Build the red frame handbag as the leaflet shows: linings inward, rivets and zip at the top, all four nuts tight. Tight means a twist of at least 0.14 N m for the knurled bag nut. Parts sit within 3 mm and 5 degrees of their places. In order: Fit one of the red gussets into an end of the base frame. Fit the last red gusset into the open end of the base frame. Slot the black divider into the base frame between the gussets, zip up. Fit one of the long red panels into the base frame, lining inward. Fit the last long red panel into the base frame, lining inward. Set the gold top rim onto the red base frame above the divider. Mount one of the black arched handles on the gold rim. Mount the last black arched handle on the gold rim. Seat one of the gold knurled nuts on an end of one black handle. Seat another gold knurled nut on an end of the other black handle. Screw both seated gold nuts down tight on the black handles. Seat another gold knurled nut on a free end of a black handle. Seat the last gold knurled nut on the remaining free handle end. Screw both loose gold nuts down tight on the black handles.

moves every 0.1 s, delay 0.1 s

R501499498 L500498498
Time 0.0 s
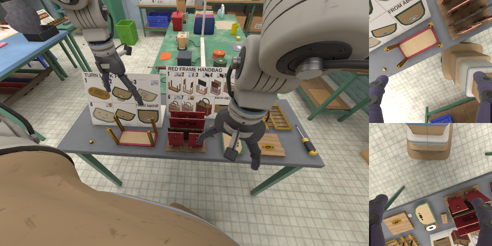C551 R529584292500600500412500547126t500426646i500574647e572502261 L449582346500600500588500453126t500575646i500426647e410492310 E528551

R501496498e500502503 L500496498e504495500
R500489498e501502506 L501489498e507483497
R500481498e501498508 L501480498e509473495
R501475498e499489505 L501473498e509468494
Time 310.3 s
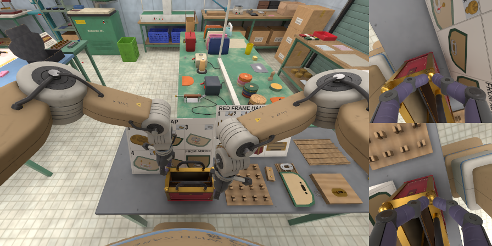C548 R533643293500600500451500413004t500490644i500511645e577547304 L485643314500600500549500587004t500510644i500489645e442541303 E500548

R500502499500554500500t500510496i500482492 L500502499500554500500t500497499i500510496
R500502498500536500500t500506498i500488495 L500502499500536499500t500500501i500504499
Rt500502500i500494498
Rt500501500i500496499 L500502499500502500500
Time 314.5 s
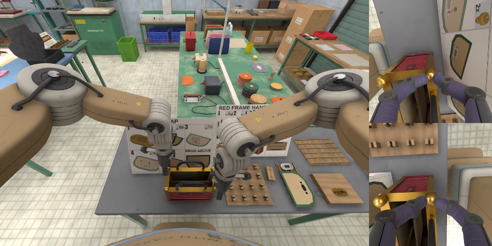C548 R533644293500600500470500405009t500487645i500512645e577547304 L485643314500600500529500596005t500511644i500489645e442542303 E500548

R500500498500559500500 L499502499500559500500t500494498i500511496
R499500498500555500500 L499502499500555500500t500498499i500505498
R499500498499535500500 L499502499500535500500
R500500498500515500500 L499502499500515500500
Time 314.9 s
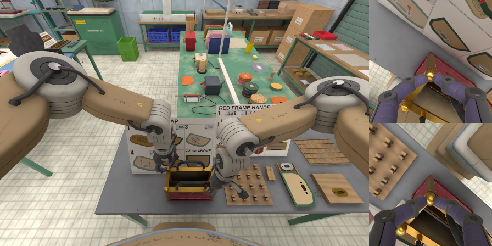C548 R533644293500600500415500447008t500487645i500512645e578550303 L484643314500600500585500553008t500512645i500487645e444537303 E500548

R500500498500503500500 Lt500498500i500506499
hold
Rt500517492i500475488 Li500504499
R499499498t500506498i500491497 L499501499t500499499i500502499
Rt500499500i500501500 L499500499t500501500i500499500
Rt500497500i500503500 Lt500503500i500497500
R500499499500496500500t500497499i500503499 L499500499501495500500t500504500i500497500
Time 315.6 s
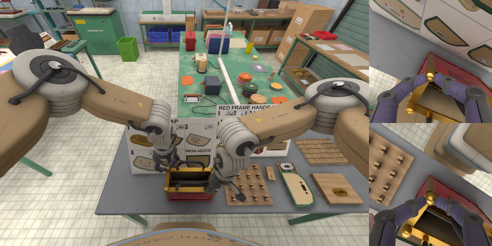C548 R532643293500600500414500449013t500485646i500514646e578550303 L484643314500600500586500551010t500513645i500486645e444537303 E500548

R500499499500476500500 L499500498501476500500i500497500
R500498499500455500500i500501500 L500499498500455500500e496509501
R499498498500444500500 L500499499500444500500t500502500i500498500
R499498499501441500500t500499501i500502501e493490501 L500499499500441500500t500503501i500498501
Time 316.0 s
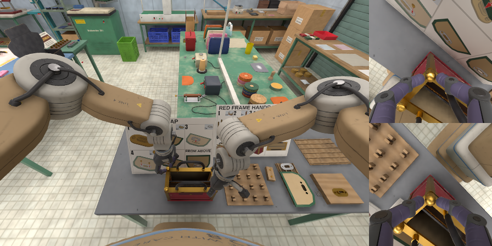C548 R533643293500600500442500419017t500482645i500516645e577548303 L485643313500600500558500582017t500517645i500483645e442540303 E500548

R500499498501442500500t500498501i500502501 L499499499500442500500i500498501
R500499499500441500500i500503501 L499499498500441500500t500502501i500498501
R500499499500442500500t500498501e496489501 L499499499500443500500
R500499499500442500500 L500499499500442500500
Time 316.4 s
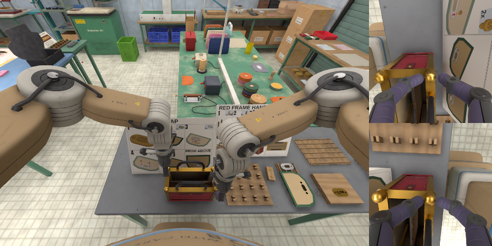C548 R533643293500600500521500402021t500481645i500518646e575543304 L485643313500600500478500598022t500520646i500481646e439546303 E500548

R500498499500442500500 L500499499500442500500t500501500i500499500e498511499
R499498499500446500500 L500499498500446500500
R500499499501465500500 L500499499500465500500
R500499499501486500500 L499499498500486501500
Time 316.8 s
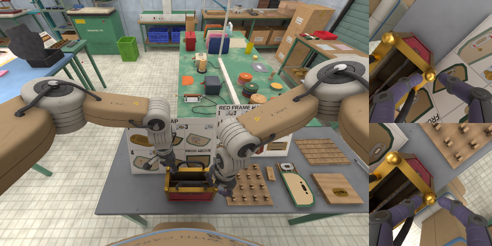C548 R533644293500600500584500446023t500479646i500519646e573540304 L485643313500600500416500554023t500520646i500480646e438551303 E500548

R500498499500497500500 L500498499
L500499499500500500500
L500499499
Rt500505500i500496500 Lt500496500i500505500
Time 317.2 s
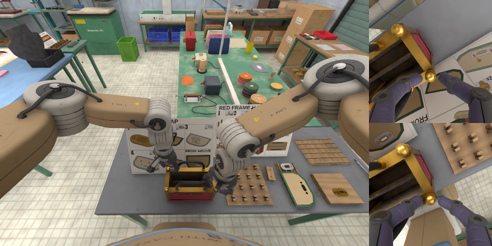C548 R533643293500600500587500451023t500479646i500519646e573540304 L484643314500600500413500550024t500521646i500480646e438551303 E500548

R500500499 L500499498
R500501499t500506500i500495500 L499500498t500496500
Rt500506500i500495500 Lt500496500i500505500
Rt500501500i500499500 Lt500496500i500505500
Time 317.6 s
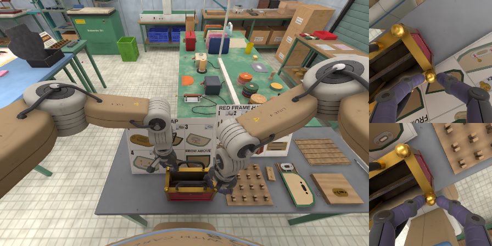C548 R533644293500600500587500450015t500484646i500516647e573540304 L484644313500600500413500550015t500516646i500484647e438551303 E500548

Rt500510495i500486494 L500499499t500501500i500501499
R500499499501504500500t500519490i500473486 L500500499500504500500t500492496i500515493
R500499499501523500500t500525486i500465479 L500500499500523500500t500482491i500527485
R500499499500544500500 L499499499500544499500t500476487i500535479
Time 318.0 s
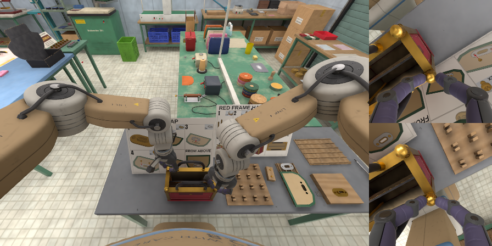C548 R533644293500600501580500440009t500487645i500513645e573541304 L485644313500600500420500560011t500514645i500487645e439550303 E500548

R500500499500556500500t500523488i500467481 L499499499500556499500t500477488i500533481
R500500499500559500500 L500499499500559500500
R500500498500559500500e505508499 L500499499501558500500e508485501
R500500498500559500500 L500500499500558500500
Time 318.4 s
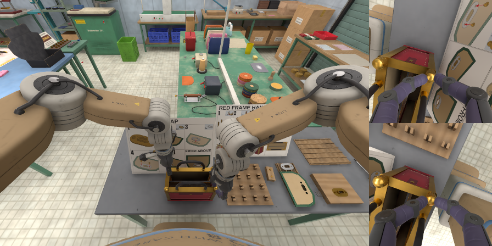C548 R533644293500600500512500401009t500488645i500513645e575545304 L485644313500600500489500599008t500513644i500488645e440545303 E500548

R500500498500559500500 L500500499500558500500
R500500498500559500500 L500500499500558500500
R500500498500560500500 L500500499500559500500
R500500498500555500500e504508499 L500500499500555500500t500482492i500528485
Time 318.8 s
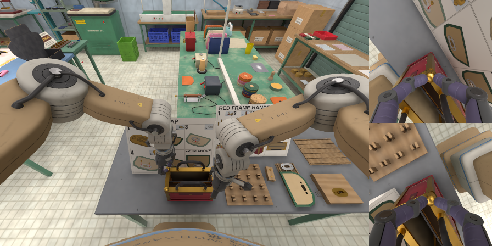C548 R533644293501600500435501424008t500488645i500513645e577549303 L485643314500600499565501576004t500510643i500489644e443540303 E500548

R500500499500537500500 L499502499500536499500t500489495i500522489
L499502499500514499500t500493498i500517493
Lt500497499i500511496
Lt500501501i500504500
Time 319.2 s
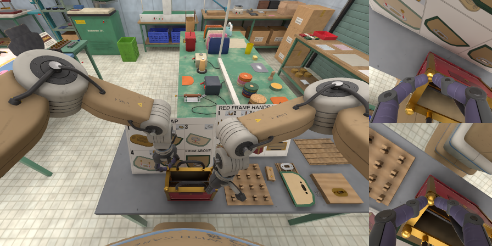C548 R533644293501600500414501448009t500488645i500513645e577550303 L484643314500600499586500551007t500512644i500488645e444537303 E500548

Rt500517492i500474487 Li500503499
R499499498t500506498i500491497 L500501499t500499500i500501500
Rt500499500i500501500 Lt500500499i500500499
Rt500497500i500503500 Lt500503500i500498500
R500499499500497500500t500497499i500503499 L499501498500495500500i500498500
R500499499500478500500i500502500 L499500498500476500500i500498500
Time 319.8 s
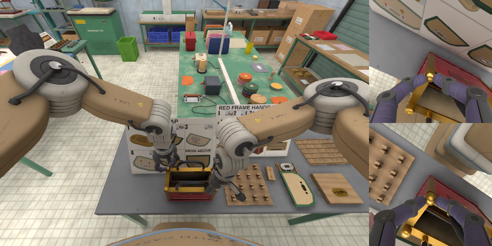C548 R533644293501600500414501448015t500484646i500515646e577550303 L484643314500600499586500551010t500513644i500486645e444538303 E500548

R500498499500456500500 L500499498500455500500t500502500e496508502
R499498498500445500500 L500499499501445501500
R499498498500442500500e495490501 L499499499500442501500
R500499498500442500500t500498501i500501500 L499499498500442500500
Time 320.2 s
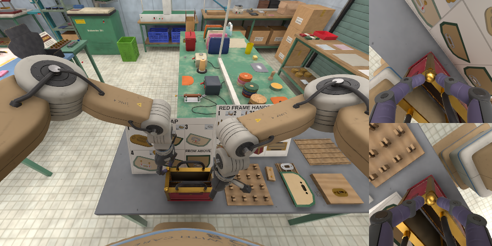C548 R533644293500600500459500409018t500483645i500517646e576547303 L485643313500600500540500592015t500516644i500484645e442542303 E500548

R500499499500441500500i500502501 L500499498500441500500t500501501i500499501
R500499499500443500500t500497501 L500499499500442500500
R500499499500443500500i500502501e496489501 L500499499500443500500t500502501i500498501
R500498499500442500500 L499499499500442500500t500502501i500498501
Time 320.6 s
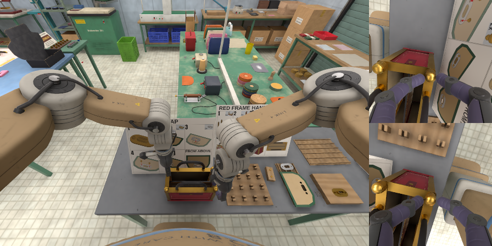C548 R533644293500600500540500408022t500480646i500519646e574543304 L485644313501600499459501591017t500517645i500483646e439548303 E500548

R499498499500445500500 L499499498500445500500t500503501i500497501
R500498499500465500500 L499499499500465500500
R500499499 L500499499500485501500
hold
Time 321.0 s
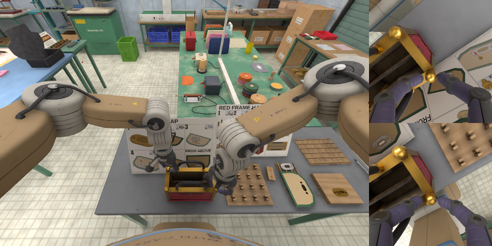C548 R533643293500600500586500449023t500480646i500519647e573540304 L484643314501600500413501550022t500520646i500481647e438551302 E500548

hold
R500500499500500500500t500504500i500495500 Lt500496500i500505500
L499500499501501500500
R500500498t500504500i500495500 Lt500496501i500505500
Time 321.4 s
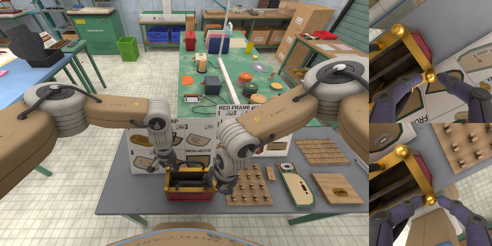C548 R533644293500600500586500449019t500482646i500518647e573541304 L484643313500600500413500549019t500518646i500482647e438551302 E500548

Rt500504500i500494500 Lt500496501i500506500
Rt500502500i500499499 Lt500501500i500501499
R500499499500504500500t500509496i500486494 L500499498500503500500t500491496i500515494
R500499499500523500500t500518491i500473486 L500499498500523500500t500482490i500528485e501492500
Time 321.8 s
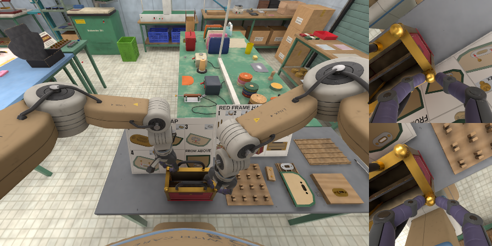C548 R533644293500600500586500449014t500484646i500515647e573541304 L484644314500600500414500550015t500516646i500485647e438552302 E500548

R499499499500544500500t500525487i500464479 L499499499500544500500t500475487i500536479
R499499499500555500500t500523488 L499499499500555500500
R500499499500558500500t500523488e506507500 L499499499500558500500
R500500499501558500500i500467480 L499500499500559500500e506485500
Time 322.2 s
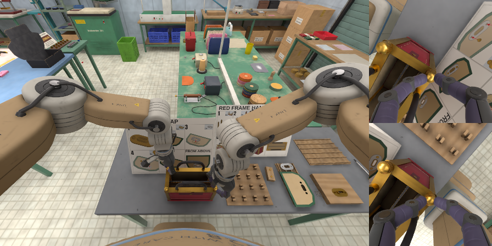C548 R533644293500600500541500409009t500486645i500512646e575544304 L484644314500600500458500591008t500513645i500488645e439547303 E500548

R499500499500559500500 L499500499500559500500
R500500499500559500500 L500500499500559500500
R500500499500558500500 L500500499500558500500
R500500499500559499500 L500500499500559499500
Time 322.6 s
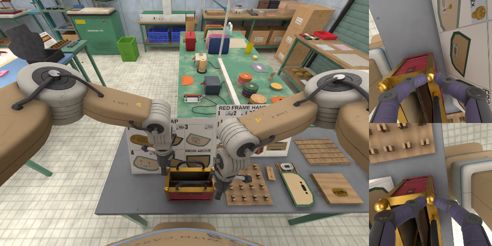C548 R533644293500600500460500408009t500487645i500512646e577548304 L484643314500600500540500592008t500513645i500488645e442541303 E500548

R500500499500554499500 L500500499500554499500t500479489i500532481
R500500499500535500500 L500500499500535500500t500483492i500527486
L500501499500515500500t500488495i500521490
R500500499500502500500 Lt500493497i500514494
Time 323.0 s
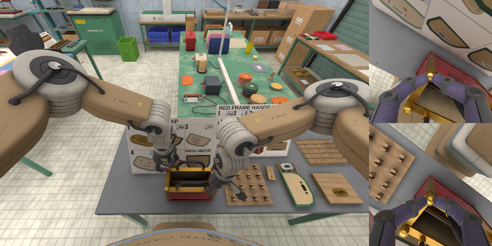C548 R533644293500600500414500449009t500487645i500512646e578550303 L484643314500600499586500552004t500510644i500489645e444537303 E500548

Lt500497499i500508497
Rt500517492i500474487 Lt500499500i500504499
R500499499t500506498i500491497 L500501499t500499500i500502500
Rt500499500i500501500 Lt500501500i500499500
Rt500497500i500503500 Lt500502500i500498500
